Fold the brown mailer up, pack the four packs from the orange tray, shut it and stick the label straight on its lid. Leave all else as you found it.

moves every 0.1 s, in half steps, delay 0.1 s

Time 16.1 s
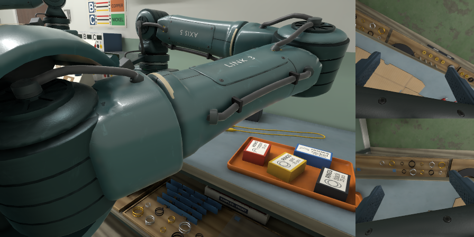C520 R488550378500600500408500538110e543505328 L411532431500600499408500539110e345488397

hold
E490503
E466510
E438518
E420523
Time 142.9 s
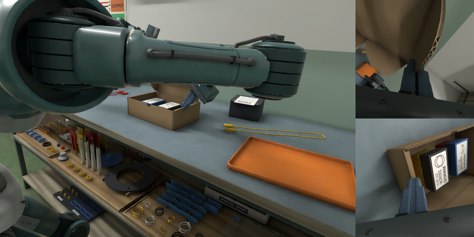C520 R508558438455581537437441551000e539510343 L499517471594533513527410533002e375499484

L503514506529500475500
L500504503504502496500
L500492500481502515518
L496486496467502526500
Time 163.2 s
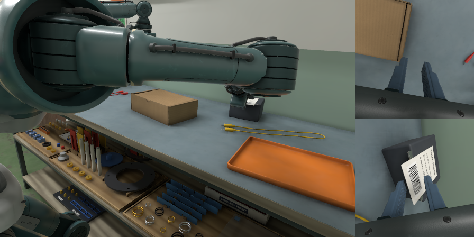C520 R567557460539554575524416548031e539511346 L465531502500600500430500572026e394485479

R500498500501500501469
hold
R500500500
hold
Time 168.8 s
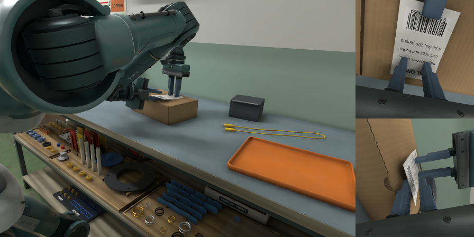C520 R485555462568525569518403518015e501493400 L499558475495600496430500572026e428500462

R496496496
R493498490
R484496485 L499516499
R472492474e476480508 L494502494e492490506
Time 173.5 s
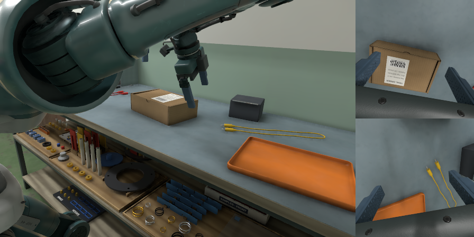C520 R518542418530591529537461584110e534476335 L463521455500600500430500572110e391475476

R500500500
R499500499
hold
hold
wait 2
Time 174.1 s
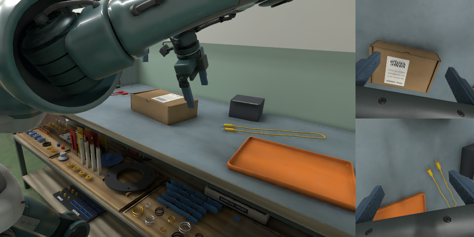C520 R518542418530591529537461584110e534476335 L463521455500600500430500572110e392475476

hold
hold
hold
hold
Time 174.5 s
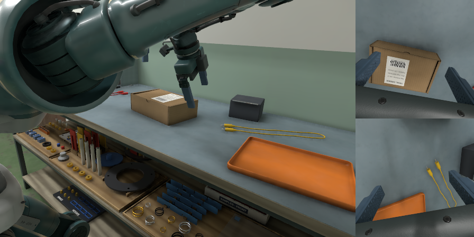C520 R518542418530591529537461584110e534476335 L463521455500600500430500572110e392475476

hold
hold
hold
hold
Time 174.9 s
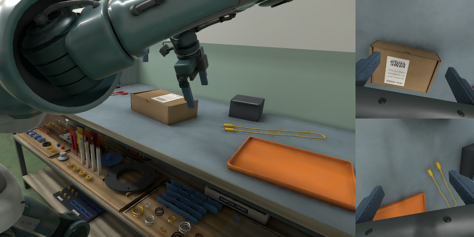C520 R518542418530591529537461584110e534476335 L463521455500600500430500572110e392475476

done
